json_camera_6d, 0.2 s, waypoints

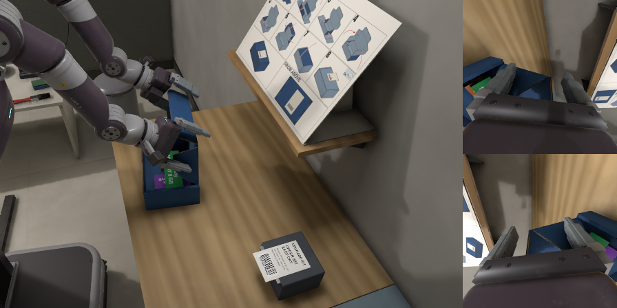R -92 -9 933, 76 26 59, -48 85 24, 94. L -133 -154 1082, 78 38 50, 63 -41 -67, 94. Base. Camera 846, 5 -72 -69
{"right": {"position": [-0.092, -0.009, 0.933], "rotation": [0.439, 0.466, -0.769, -0.478, 0.845, 0.239], "gripper": 0.094}, "left": {"position": [-0.133, -0.154, 1.082], "rotation": [0.055, -0.830, 0.556, 0.625, -0.405, -0.667], "gripper": 0.094}, "base": [0.000, 0.000, 0.000]}

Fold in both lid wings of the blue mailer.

{"right": {"position": [-0.098, -0.004, 0.935], "rotation": [0.446, 0.469, -0.763, -0.474, 0.846, 0.243], "gripper": 0.067}, "left": {"position": [-0.141, -0.149, 1.084], "rotation": [0.054, -0.827, 0.559, 0.622, -0.410, -0.667], "gripper": 0.071}, "base": [0.000, 0.000, 0.000]}
